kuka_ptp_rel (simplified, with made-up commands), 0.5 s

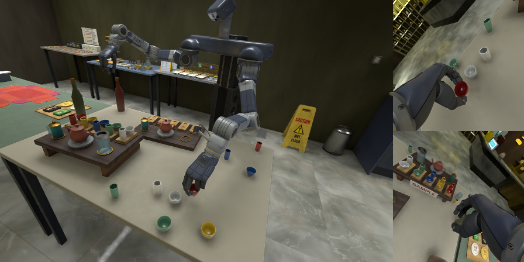R joints 76 90 -63 80 91 -80 -8, 514 -434 313, 0 0 -100, 98 20 0, 19, tips 15 30 124, 24 65 126, 7 65 125, -10 40 66, -21 39 60. L joints 34 53 -33 57 33 -66 -11, 666 347 73, 0 0 -100, -100 7 0, 37, tips 15 -20 124, 24 -72 125, 6 -72 125, -10 -41 58, -21 -41 53. Torso joints 573. Base. Camera 1042 604 560, -70 -51 -49, -62 78 9

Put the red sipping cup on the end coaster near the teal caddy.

R: PTP_REL {A1 -0.10, A2 0.06, A3 -0.01, A4 -0.10, A5 0.00, A6 -0.02, A7 0.01}
R: GRIP(19.7)
L: PTP_REL {A1 -0.45, A2 -5.12, A3 -4.22, A4 20.66, A5 1.80, A6 -11.94, A7 3.29}
L: GRIP(22.7)
L: SET_ring({ring_x -0.9, ring_y -1.5, ring_z -1.9})
L: SET_little({little_x -0.4, little_y -1.3, little_z -2.0})
